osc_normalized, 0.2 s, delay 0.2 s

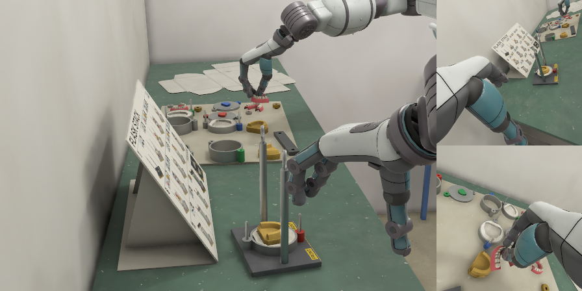R 569 -554 125, 5 -4 -100, 89 -45 7, 3, tips 22 46 153, 30 71 155, 6 69 154. L 551 501 262, 3 -23 -97, -66 73 -19, 119, tips 22 14 152, 30 -130 154, 6 -130 154. Base. Camera 735 1163 620, -3 -93 -36, -100 4 -4

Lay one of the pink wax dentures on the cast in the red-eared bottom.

[0.008, 0.199, 0.061, 0.005, -0.007, 0.226, 1.00, 0.000, 0.000, 0.000, 0.000, 0.000, 0.000, 0.000, 0.000, 0.000, 0.000, 0.000, 0.000, 0.000, 0.000, 0.000, -1.00, 0.000, 0.000, 0.000, 0.000, 0.000, 0.000, 0.000, 0.000, 0.000, 0.000, 0.000, 0.000]
